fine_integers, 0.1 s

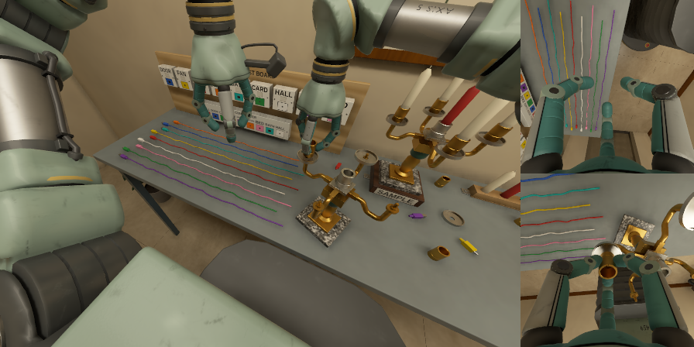R 455 75 234, -3 -2 -100, -58 -81 3, 19, tips 0 -17 145, 15 10 146, -15 10 145. L 342 226 308, 0 0 -100, -78 -63 0, 46, tips 0 31 146, 27 -15 146, -27 -16 147. Base. Camera 96 37 499, 61 30 -73, 44 -90 0
45458,7461,23416,29634,-9549,-404,1903,0,-1666,14529,1488,960,14614,-1531,976,14539,34224,22563,30827,28371,-13483,77,4576,0,3064,14615,2686,-1550,14641,-2673,-1568,14657,0,0,0

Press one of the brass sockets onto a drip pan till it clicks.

45449,7409,22021,29605,-9526,-434,2653,100,1337,12575,-2298,-1257,11311,2122,-1217,11335,34262,22564,30818,28383,-13492,66,4606,0,3081,14618,2683,-1536,14646,-2687,-1588,14659,0,-7,-1
